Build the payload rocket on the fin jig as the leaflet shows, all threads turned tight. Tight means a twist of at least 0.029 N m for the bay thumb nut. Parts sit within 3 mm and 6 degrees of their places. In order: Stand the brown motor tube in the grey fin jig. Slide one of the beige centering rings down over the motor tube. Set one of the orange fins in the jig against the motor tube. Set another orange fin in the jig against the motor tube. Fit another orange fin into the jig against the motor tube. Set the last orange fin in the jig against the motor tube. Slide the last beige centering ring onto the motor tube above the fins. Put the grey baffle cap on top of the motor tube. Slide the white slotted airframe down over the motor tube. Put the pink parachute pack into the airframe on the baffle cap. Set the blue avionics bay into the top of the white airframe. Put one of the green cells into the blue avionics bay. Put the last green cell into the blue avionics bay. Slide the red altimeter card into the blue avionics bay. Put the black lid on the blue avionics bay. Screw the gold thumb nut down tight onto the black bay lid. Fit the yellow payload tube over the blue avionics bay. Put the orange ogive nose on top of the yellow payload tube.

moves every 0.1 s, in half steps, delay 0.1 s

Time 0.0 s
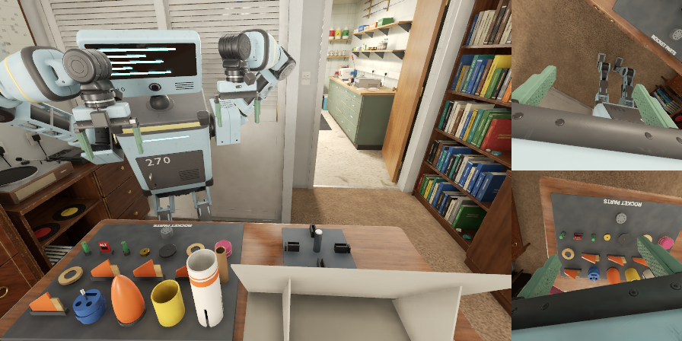C527 R405559393500600500596500529110e330523400 L485553433500600500404501471110e522510499

hold
R500494502e503510490 L500494500
R500478502e508520477 L498478502498500500500e498480504
R498460502498500500500e514516475 L498462504e495462508
R498448502e516506481 L498448504498500498500e491450511
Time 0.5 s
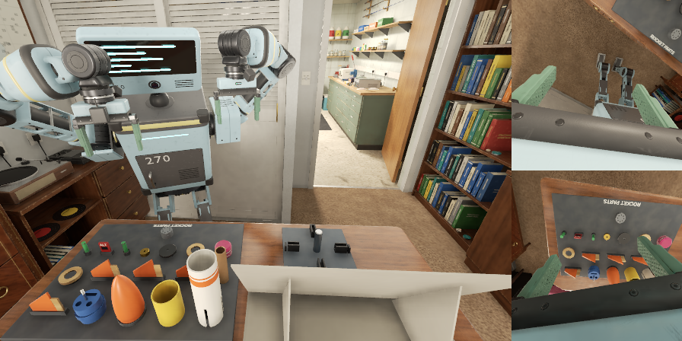C527 R404554393500600499596500529110e332526397 L485548434500600499404500471110e521506501

R498444504498500498500e517496489 L498444504e489446509
R500448502e516486497 L500448502e489448509
R500456502e512480503 L500456500e491450511
R500460500e510480505 L500460500498500500500e491450509
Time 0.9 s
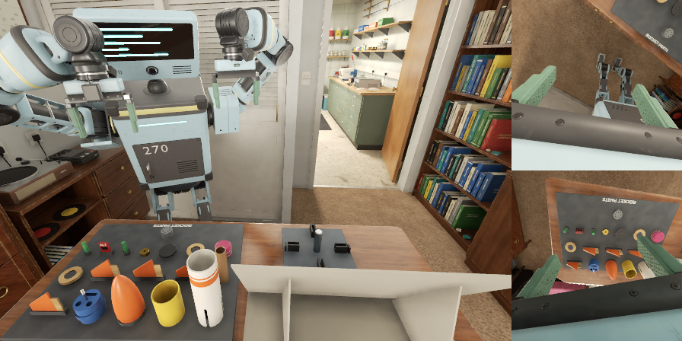C527 R404543394501600498596500529110e335523395 L484536435501600499404501471110e519495503

R500460500e509474511 L500460500e489448511
R502466498e505470518 L500466498500500500500e487448507
R502482496502500502500e500470520 L501480494504500502500e486452501
R501500492e499484514 L503496492504500502500e492472495
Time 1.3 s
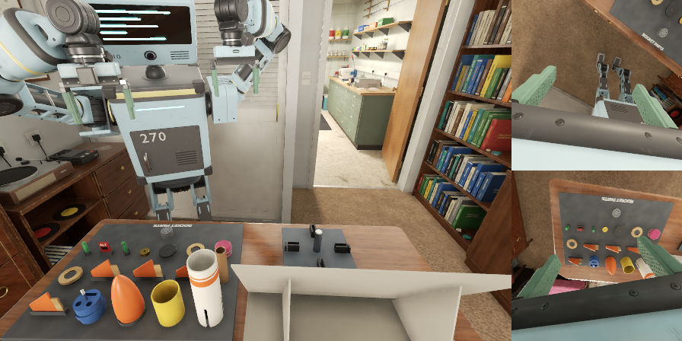C527 R404535394500600498596500530110e336517399 L484529434501600499404501471110e516484504

R501510492502500502500 L503506492
hold
L500496500
R500492504
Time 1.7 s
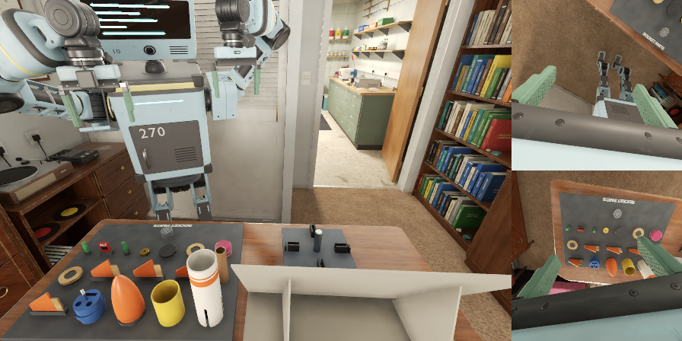C527 R405537392499600500596501530110e336517399 L485530433501600500404501471110e516483503

L498496504500500500500
B500501500
B501503500
B503507499
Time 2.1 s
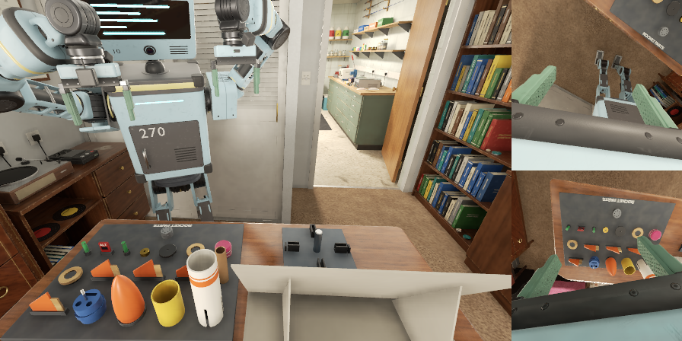C527 R405537393500600500596501530110e337517399 L485530433501600501404501471110e516483503

B505510499
L504500500 B506513499
B506516499
B507519498
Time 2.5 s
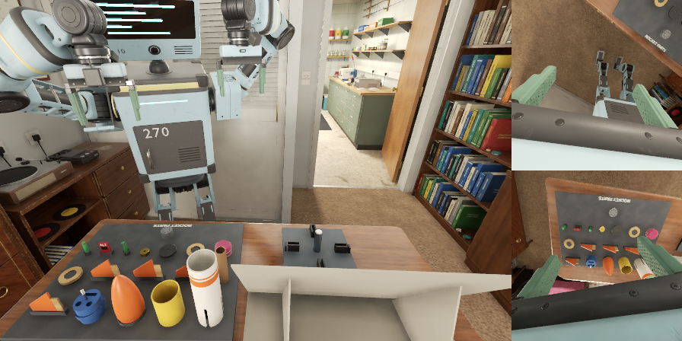C527 R411537392500600499596501529110e342517399 L491530432501600501404501471110e522483502

B509522498
B510525498
B511527498
B512529498
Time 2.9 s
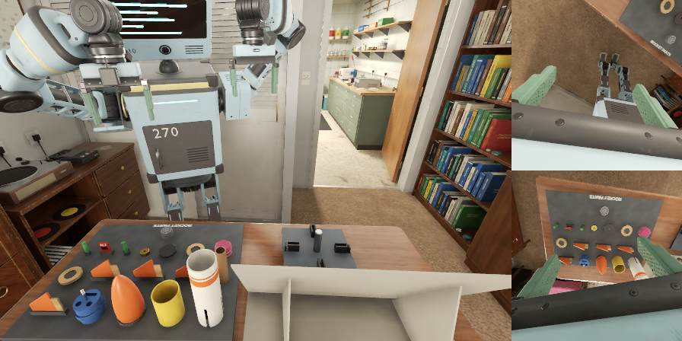C527 R419537391500600499596500529110e350517399 L500530431501600500404501472110e530483501

B513531498
B514533497
B514535497
B515536497
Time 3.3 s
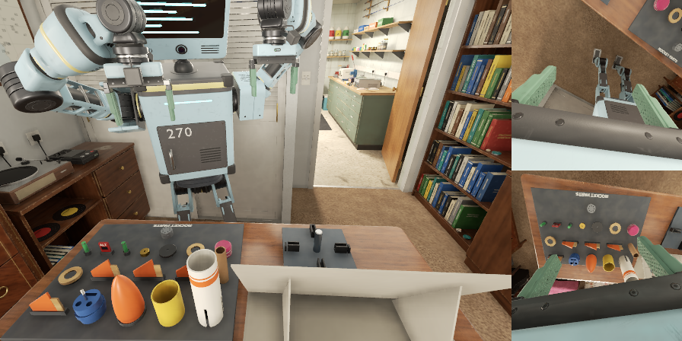C527 R435537389500600499596501528110e367517397 L516530428501600500404501473110e548483498

B516537497
B516539497
B516539497
B516539497
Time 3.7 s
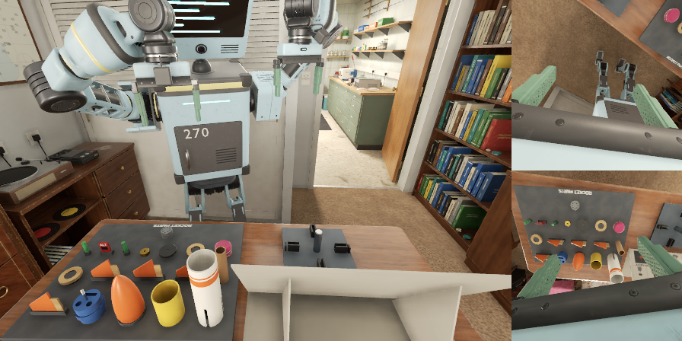C527 R452537387500600499596501527110e384517396 L533530425501600500404501474110e566483495

B516539497
B516540497
B516540497
B516539497
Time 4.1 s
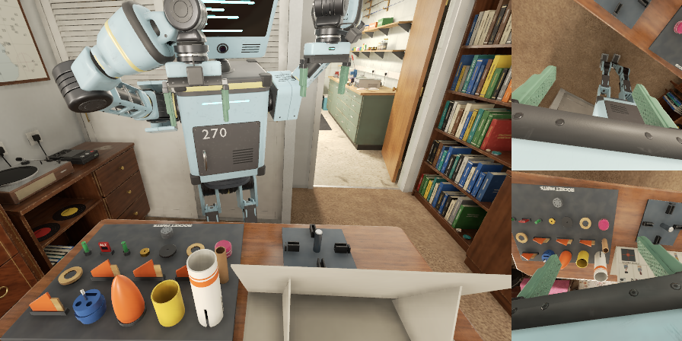C527 R467536385500600499596501526110e397517394 L549530423501600500403501474110e580483492

B516537497
B515536497
B515535497
B514533497
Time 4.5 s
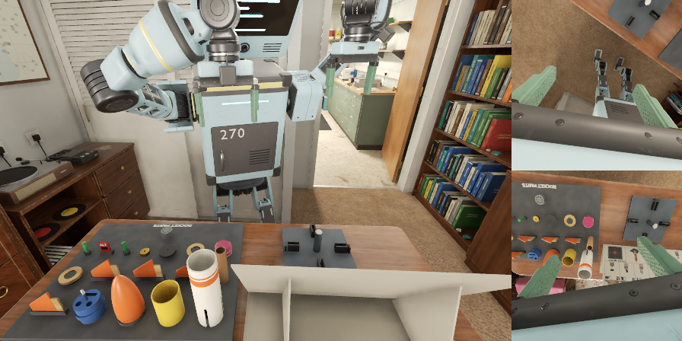C527 R486537383500600499597501525110e418517392 L568530419501600500403501475110e602483488

B513532497
B512530497
B511528498
R498500500 B510525498
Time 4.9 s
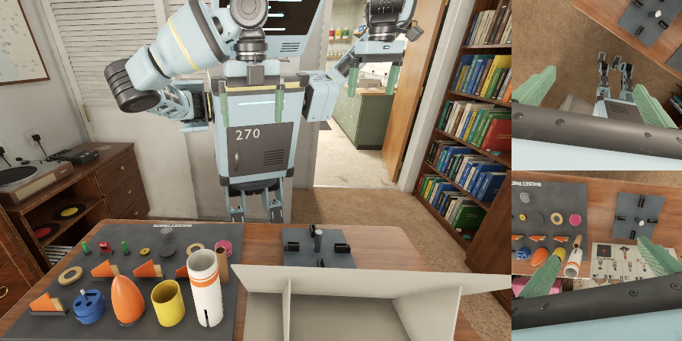C527 R499536381499600499597501525110e431517391 L581530417501600500403501476110e616483485

B510522498
B509520498
B507517499
B505514499
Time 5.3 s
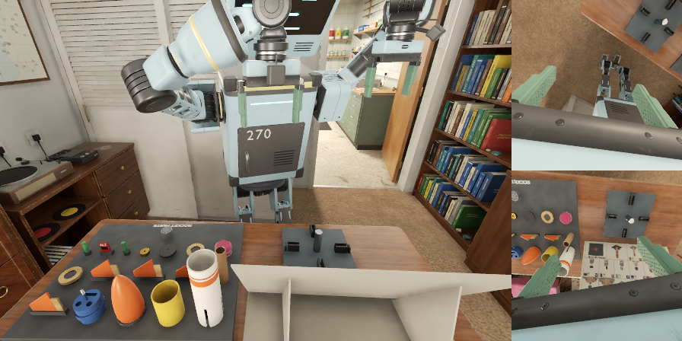C527 R508537379499600499597501524110e440517390 L590530415501600500403501477110e625483483

B504511499
B503508499
B502504500
hold
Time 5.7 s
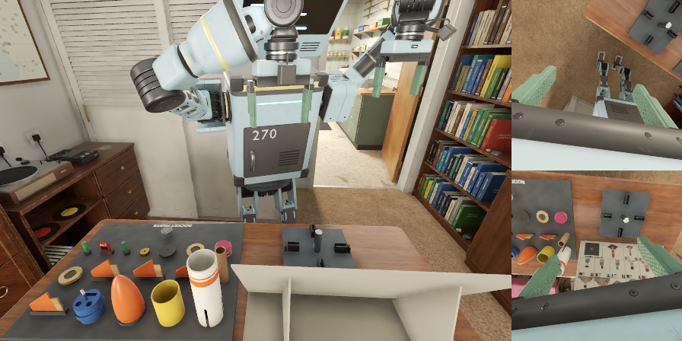C527 R512536379499600499597501524110e443517389 L594530414500600500403501477110e629483482

hold
hold
hold
hold
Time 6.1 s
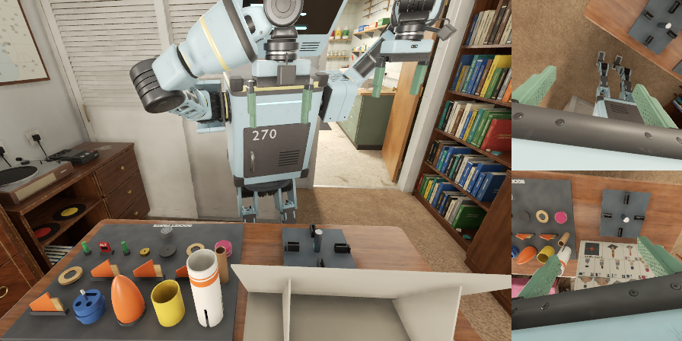C527 R511536379500600499597501524110e443517389 L594530414501600500403501477110e629483482

hold
hold
hold
R492512495500502500460e486496503 L502488502e506506498
R481526486500504500460e470494507 L510476505
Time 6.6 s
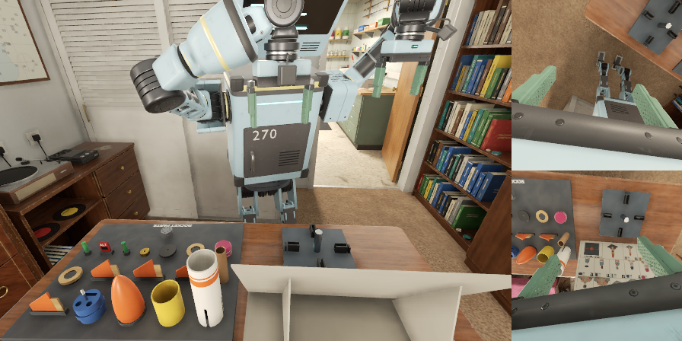C527 R511537379500600499597501524110e442516389 L594529414501600500403501477110e629483482

R468544473500506500460e451492512 L529472516
R455558464500510500460e441488517 L547474528
R444576457500516500473e433496518 L572484540
R438584453500518498500e435518512 L588494547
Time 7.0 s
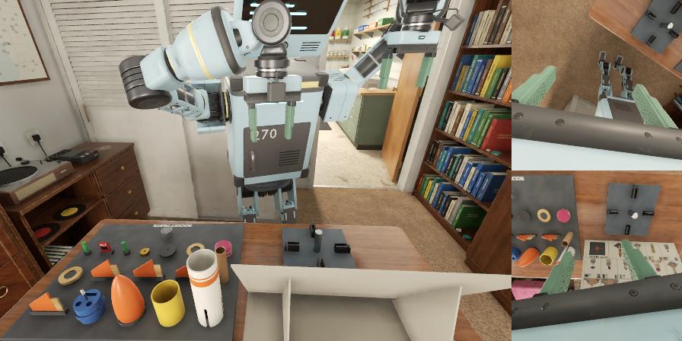C527 R503548372499600499598501517053e431515392 L601524418501600500403501477110e634487488

R436588449500520500500e442540505 L595502550
R433588447500522500500e448548504 L590504549
R436590449500522500500e452548506 L576512540
R438594451500520500500e458546506 L557522531
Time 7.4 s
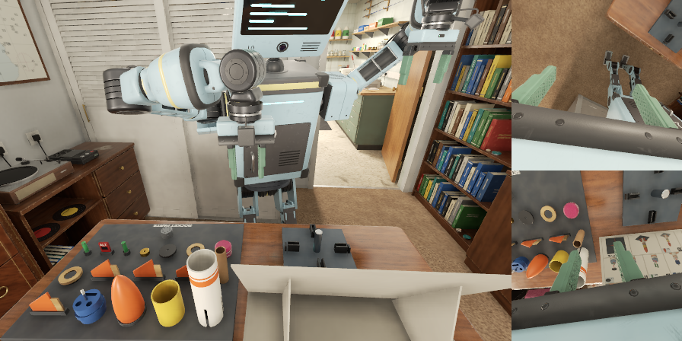C527 R489566361500600500600500502048e419524394 L621524429500600500403500477110e644497499

R444600455500520500500 L534528519
R450602460500520500500 L515526509
R464592473498518500500 L502514502
R477584484498514500500
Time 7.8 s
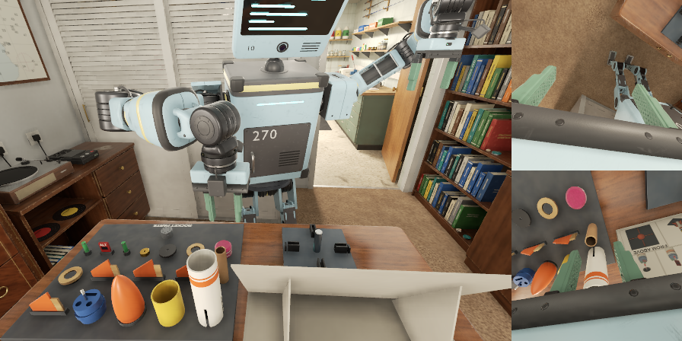C527 R478588352500600500599500487048e413534394 L627529432500600500403500477110e647503501

R491562493500508500500 L500500500
R498540498500504500500
R502518500
hold
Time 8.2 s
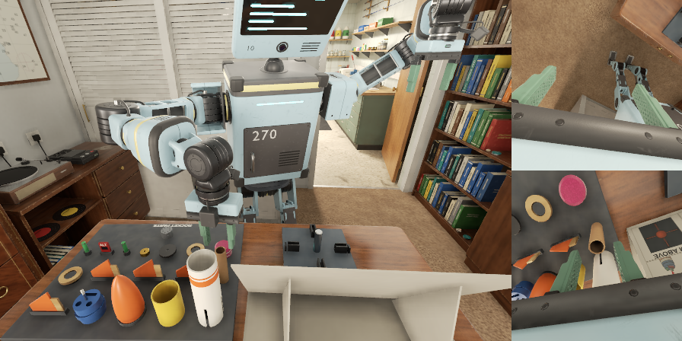C527 R476600351500600500598500482048e413539394 L627530432501600500403501477110e647503501

hold
hold
R500512500
R500526500
R498538498
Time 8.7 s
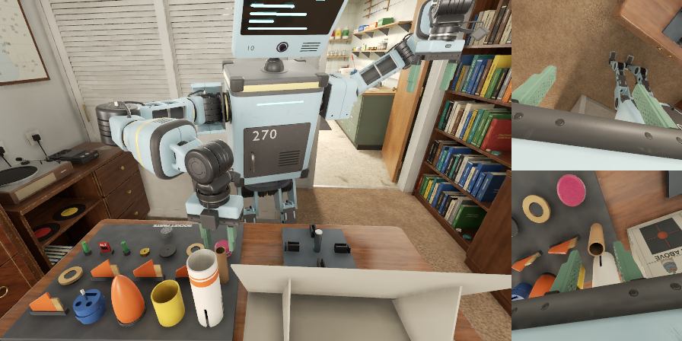C527 R476601351500600500598500482048e413539394 L627530432501600500403501477110e647503501

R498540498
R500532500
R500520500
hold
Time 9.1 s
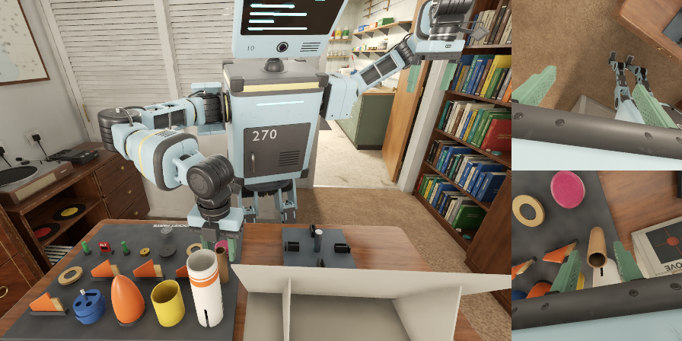C527 R476609350500600500598500482048e413543393 L627530432501600500403501477110e647503501

hold
R500500500498500500472
hold
hold
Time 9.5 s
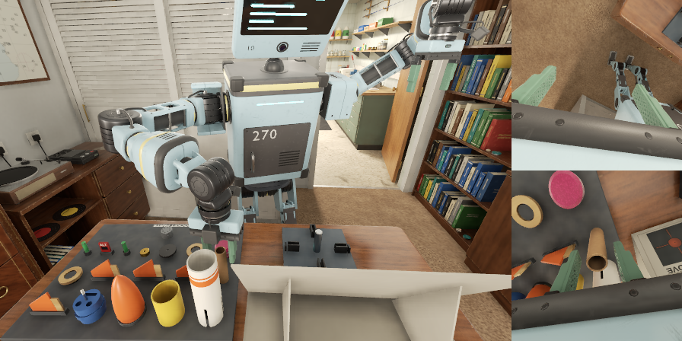C527 R476610350500600499598500482040e413543394 L627530432501600500403501477110e647503501

hold
hold
hold
R500500500500500500492
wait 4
R500492500
R500486500
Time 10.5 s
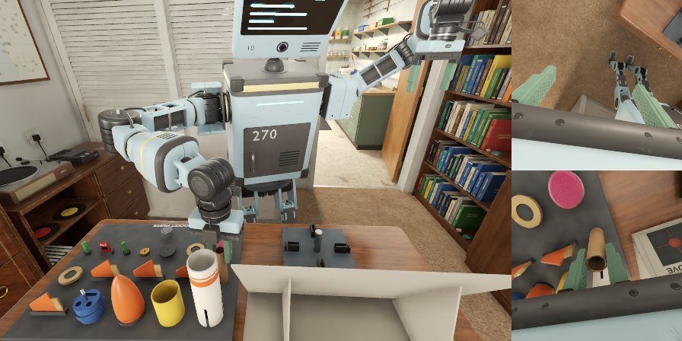C527 R476609350500600499598500482025e413543394 L627530432501600500403501477110e647503501

R500480500
R500480500
R500476500
R500474500
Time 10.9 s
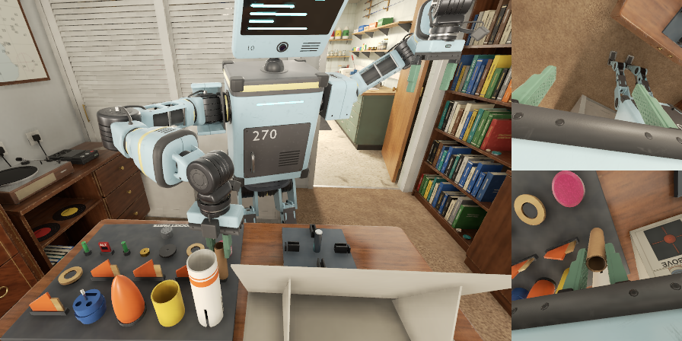C527 R476605350500600499598500482025e412541394 L627530432501600500403501477110e647503501

R504468502
R514464503
R539460513502502500500
R566458523
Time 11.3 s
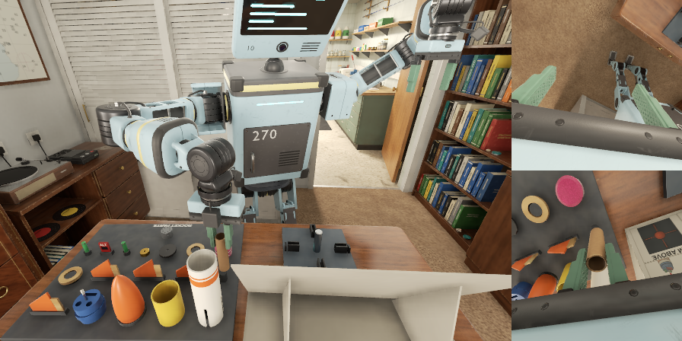C527 R478598351500600499598500481025e413539394 L627530432501600500403501477110e647503501

R593460532500502500500
R607466537
R614472539500502500500e582476475
R614470539
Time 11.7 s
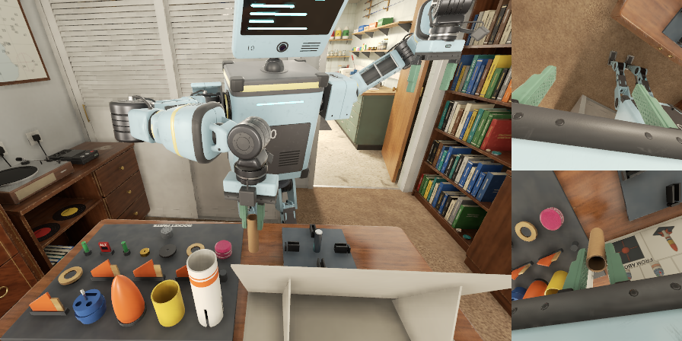C527 R501590359500600500598500480025e430534388 L627530432501600501403501477110e647503501

R616470540500502498500
R614470541
R610472539500502500500
R601478536500502500500
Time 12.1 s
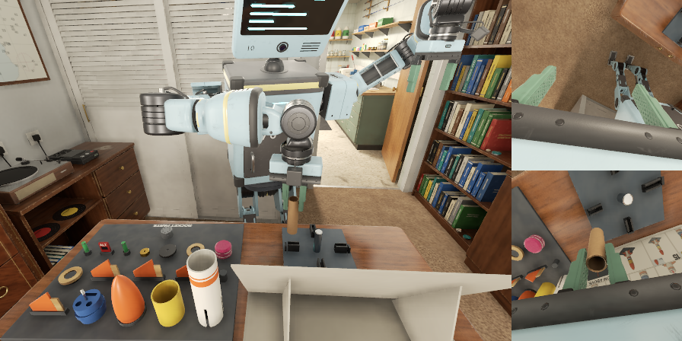C527 R526583368500600500598500478025e450530385 L627530432501600501403501477110e647503501

R583494529500502500500
R560512521
R531526511
R510530503e508508501
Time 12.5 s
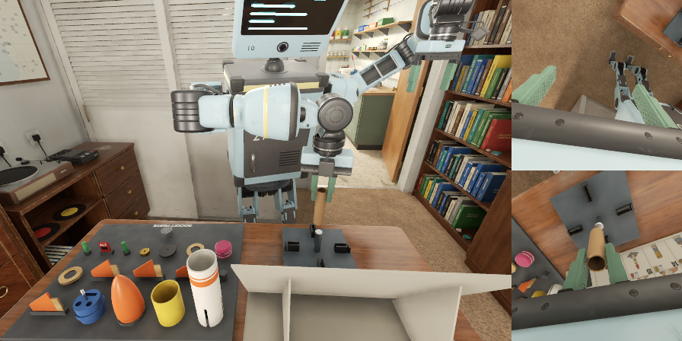C527 R539585373499600500597500477025e463531385 L627530432501600501403501477110e647503501

R500520500
R500506500
hold
hold
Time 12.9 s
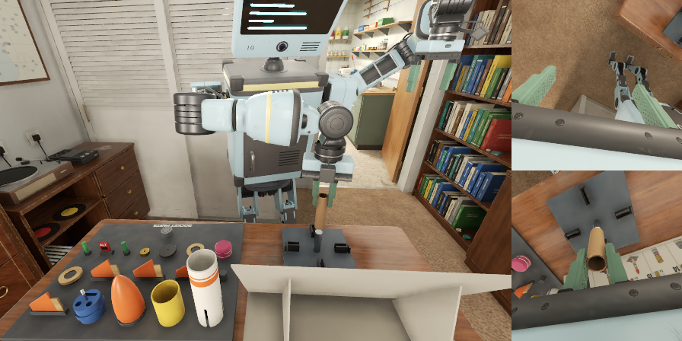C527 R539587373500600500597500478025e463531386 L627530432501600500403501477110e647503501

R500508498
R500516498
R502518498
R502512500498502500500
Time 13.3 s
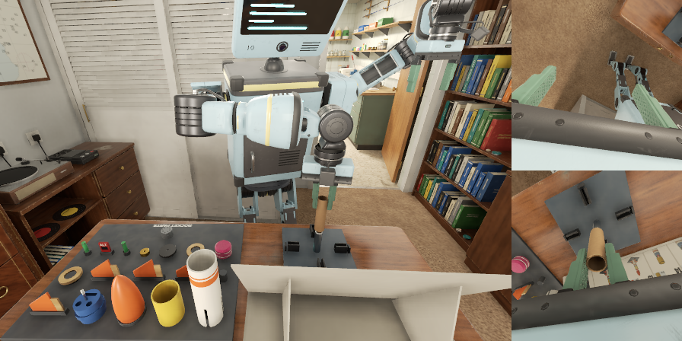C527 R539590372500600500597500477025e464533385 L627530432501600500403501477110e647503501

R500512500
R500512500500500500500
hold
R500502500
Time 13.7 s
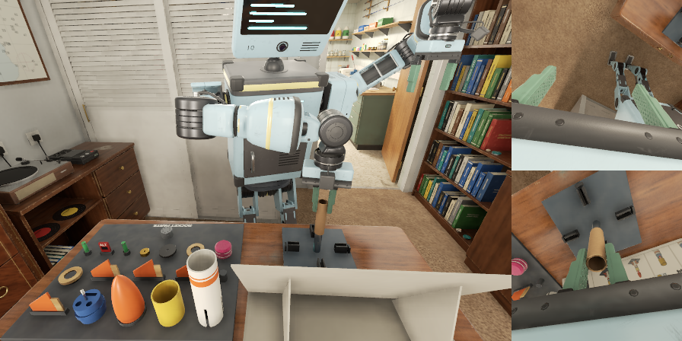C527 R539592372500600499597500477025e464534385 L627530432501600500403501477110e647503501

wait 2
R500512500
R500528500
R500544500
R500554500
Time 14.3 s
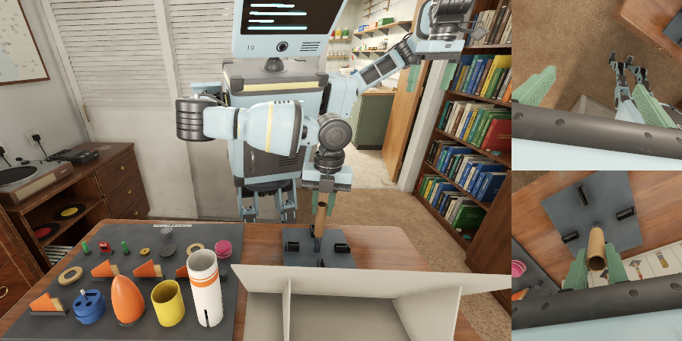C527 R539596372500600499597500477025e464536385 L627530432501600500403501477110e647503501

R500556500
R500550500
R500534500
R500520500
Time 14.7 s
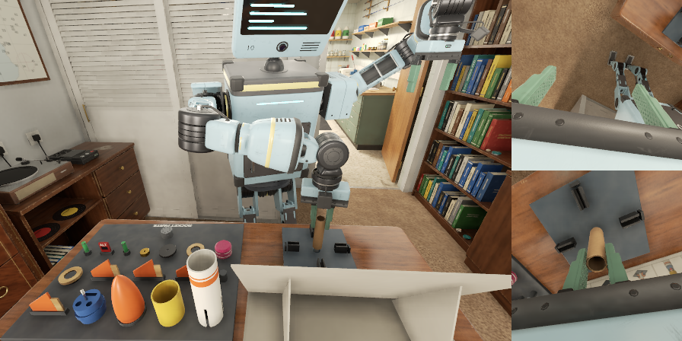C527 R539607372499600499597500477025e464542385 L627530432501600500403501477110e647503501

R500510500
hold
hold
R500502500500500500515
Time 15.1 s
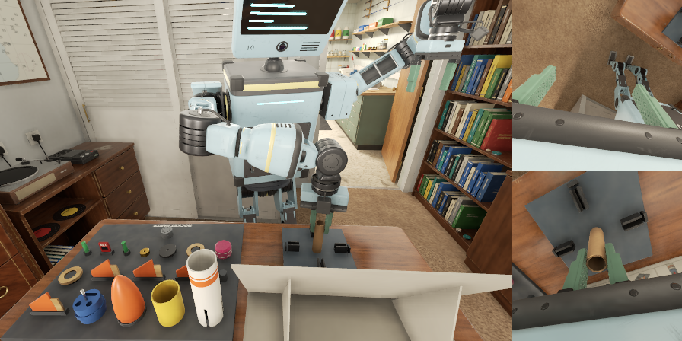C527 R539609372500600499597500477025e464543385 L627530433501600500403501477110e647503501

hold
hold
hold
hold
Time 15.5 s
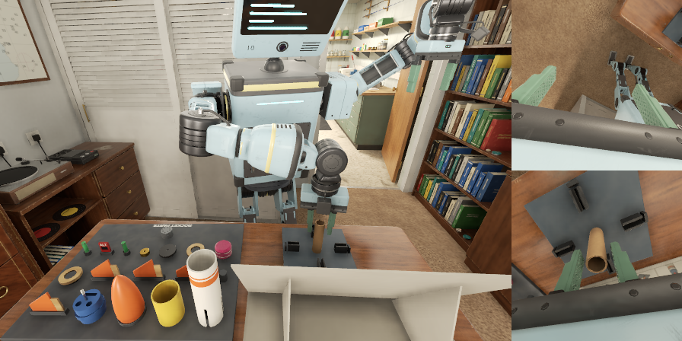C527 R539609372500600499597500477040e464543385 L627530432501600500403501477110e647503501

hold
hold
hold
R500484500
R498466500
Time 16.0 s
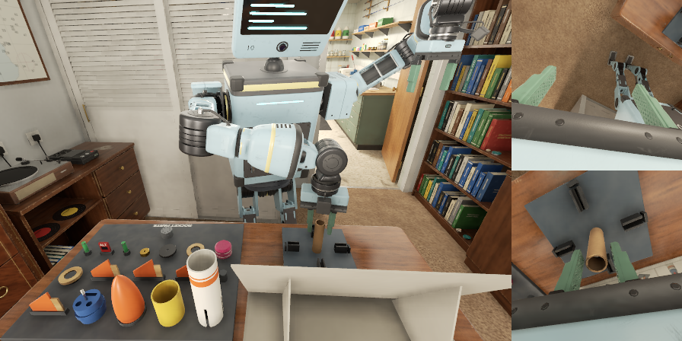C527 R539609372500600499597500477040e464542385 L627530432501600500403501477110e647503501

R496446500502504500500
R488438501506508499528
R464450501508516497500
R436470501512522497500
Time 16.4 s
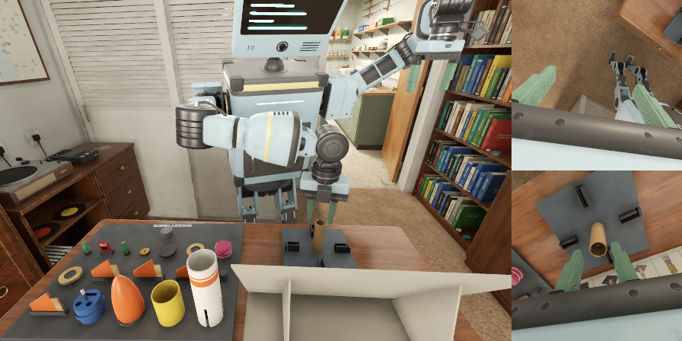C527 R538597372500600501596500473052e459537384 L627530432501600500403501477110e647503501

R410496502514526495500
R392512501515528493500e384510506
R386522502517532493500e377516514
R390520501517534491500e380520524
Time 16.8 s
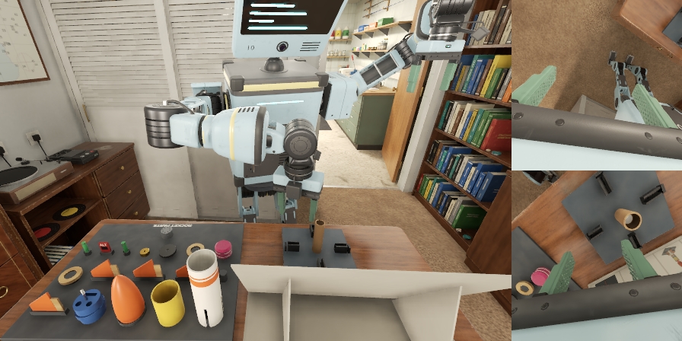C527 R517597373506599511589500454068e436539386 L627530432501600500403501477110e647503501

R396522503515534491500e384524532
R398520501515532489500e389522541
R396522501515532489500e394522551
R398518499515534489500e397518561
